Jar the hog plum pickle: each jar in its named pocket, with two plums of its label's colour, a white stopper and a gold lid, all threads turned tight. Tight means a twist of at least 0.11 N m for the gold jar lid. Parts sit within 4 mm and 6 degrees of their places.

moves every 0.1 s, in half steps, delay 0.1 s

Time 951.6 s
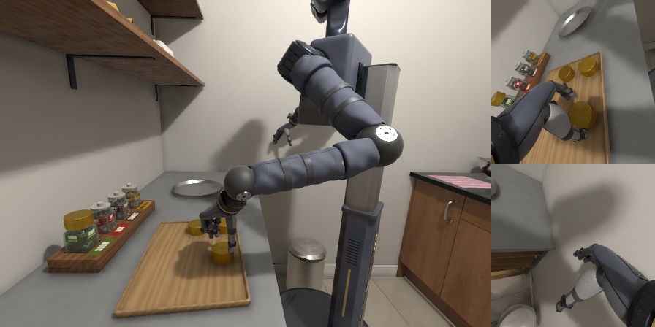C513 R560547595500600500423500564096t515488623i521606624m504606625r487607622l472604602e654467580 L486588383500600500558500419075t515498625i524408626m506408625r490460566l479461559e572519369

hold
L502518500502500500500t500497500i500504500m500505500
L500536500
L500534500i500504500m500505500
L500520500t500497500i500504500m500505500
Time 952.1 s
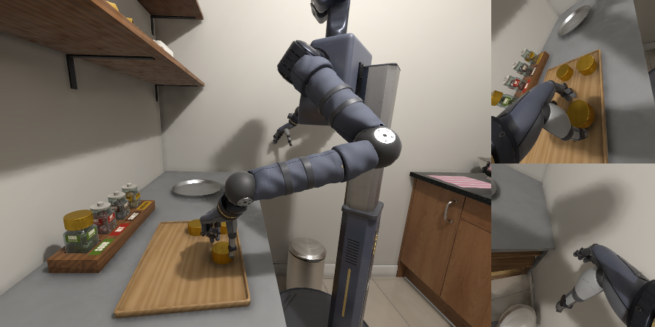C513 R561547595500600500423500564096t515488623i521606624m504606625r487607622l472604602e654467580 L486592383500600501558501419069t515496625i524412626m506412625r490460566l479461559e571521370

Lt500497500i500504500m500505500
L500502500i500504500m500505500
Lt500497500i500505500m500505500
Lt500497500i500505500m500505500
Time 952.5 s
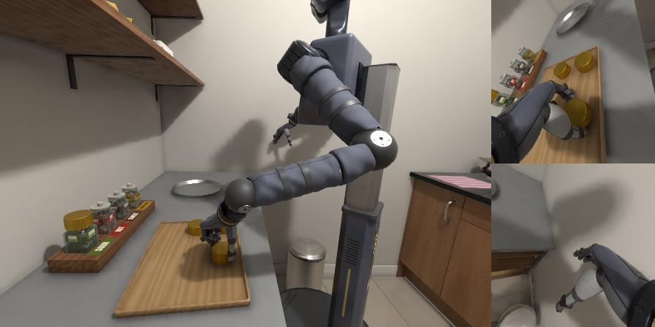C513 R561547595500600500423500564096t515488623i521606624m504606625r487607622l472604602e654467580 L486594383500600500558501419061t515493625i524416626m506417625r490460566l479461559e571521370

Li500505500m500505500
Lt500497500i500505500m500505500
Lt499501500i500505500m500505500
Lt500498500i500501500m500502500
